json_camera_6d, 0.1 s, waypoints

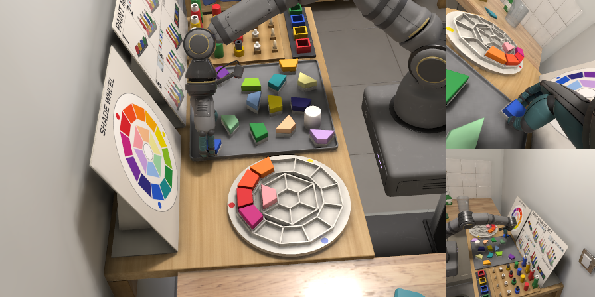R -27 -7 1142, 8 67 74, -8 74 -66, 25, tips 13 21 104, 18 58 105, 4 59 105. Base. Camera 865, -8 -67 -74
{"arm": {"position": [-0.027, -0.007, 1.142], "rotation": [0.994, 0.002, -0.114, -0.078, 0.745, -0.663], "gripper": 0.025, "thumb": [0.013, 0.021, 0.104], "index": [0.018, 0.058, 0.105], "middle": [0.004, 0.059, 0.105]}, "base": [0.000, 0.000, 0.000]}

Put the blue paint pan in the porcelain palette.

{"arm": {"position": [-0.031, -0.033, 1.099], "rotation": [0.994, 0.005, -0.110, -0.077, 0.745, -0.662], "gripper": 0.010, "thumb": [0.015, 0.043, 0.097], "index": [0.017, 0.042, 0.101], "middle": [0.003, 0.052, 0.103]}, "base": [0.001, 0.000, 0.000]}
